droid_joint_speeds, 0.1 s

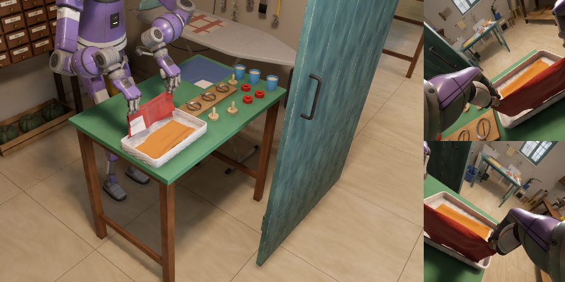R joints 35 33 -2 100 32 -81 6, 520 -326 969, 0 0 -100, 100 2 0, 0, tips 15 39 123, 22 47 125, 4 46 125, -13 47 122. L joints 84 2 -87 81 33 -83 82, 510 -118 970, 0 0 -100, -100 -2 0, 0, tips 15 -41 126, 22 -53 127, 8 -51 126, -13 -47 122. Torso joints 511. Base. Camera 1549 -1184 1853, -47 63 -61, 77 63 5

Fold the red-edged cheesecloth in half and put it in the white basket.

[-0.08, 0.07, 0.10, 0.26, 0.07, -0.18, 0.07, 1.00, 0.000, 0.000, 0.000, 0.000, 0.000, 0.000, 0.000, 0.000, 0.000, 0.000, 0.000, 0.000, 0.04, 0.04, 0.05, 0.26, 0.03, -0.21, 0.08, 1.00, 0.000, 0.000, 0.000, 0.000, 0.000, 0.000, 0.000, 0.000, 0.000, 0.000, 0.000, 0.000, 0.000, 0.000, 0.000, 0.00]
